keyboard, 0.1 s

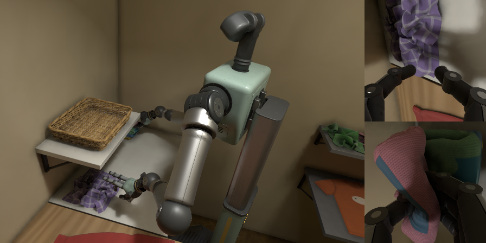R -211 932 1393, -75 61 25, 60 79 -14, 4, tips 0 -11 144, 23 4 145, 0 11 148, -23 3 145. L -178 936 793, -65 71 29, 64 71 -30, 24, tips 0 22 145, 23 -99 132, 0 -20 146, -23 -102 129. Base. Camera 1833, 7 53 84, 99 -13 0

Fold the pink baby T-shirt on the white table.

R> r1 z19 thumb 0 -8 2 index 0 7 1 middle 0 7 1 ring 0 5 1
